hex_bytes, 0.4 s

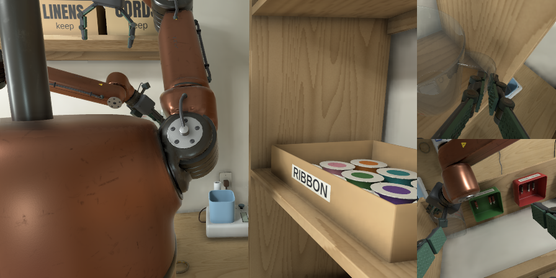R -350 -186 942, -21 94 26, -97 -17 -16, 138. L -176 123 1077, 56 62 55, 68 4 -73, 8. Camera 634, 0 17 99, 100 2 0

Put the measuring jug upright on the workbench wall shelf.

8008008008008008000007BE80582C800800800FFF
